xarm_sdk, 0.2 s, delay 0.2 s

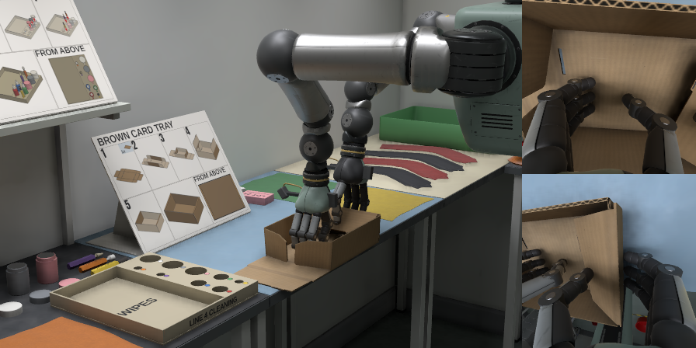R 466 -99 51, 2 23 -97, -6 -97 -23, 45, tips 0 -32 145, 23 30 146, 0 30 146, -23 30 146. L 470 44 21, 0 2 -100, -8 -100 -2, 40, tips 0 29 145, 23 -28 147, 0 -28 146, -23 -28 147. Base. Camera -358 1613 646, 51 -82 -25, -85 -52 -1
right.set_servo_cartesian([465.6, -98.5, 51.1, -166.5, -0.1, -3.8])
right.set_gripper_position(302)
right.move_thumb(0.0, -32.3, 144.5)
right.move_index(23.0, 30.4, 146.2)
right.move_middle(0.0, 30.2, 146.2)
right.move_ring(-23.0, 29.8, 146.5)
left.set_servo_cartesian([469.8, 43.7, 21.2, -178.6, 0.3, -4.3])
left.set_gripper_position(267)
left.move_thumb(0.0, 29.0, 144.9)
left.move_index(23.0, -28.3, 146.5)
left.move_middle(0.0, -28.3, 146.5)
left.move_ring(-23.0, -28.3, 146.5)
base.move(0.0, 0.0, 0.0)

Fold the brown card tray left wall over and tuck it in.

right.set_servo_cartesian([465.5, -104.1, 42.1, -171.2, -0.4, -3.8])
right.set_gripper_position(279)
right.move_thumb(0.0, -29.9, 143.9)
right.move_index(23.0, 30.1, 146.3)
right.move_middle(0.0, 30.1, 146.3)
right.move_ring(-23.0, 30.3, 146.7)
left.set_servo_cartesian([469.2, 44.7, 13.8, -177.5, 0.5, -4.2])
left.set_gripper_position(312)
left.move_thumb(0.0, 35.5, 146.2)
left.move_index(23.0, -28.4, 146.5)
left.move_middle(0.0, -28.4, 146.5)
left.move_ring(-23.0, -28.4, 146.5)
base.move(0.1, 0.0, 0.0)
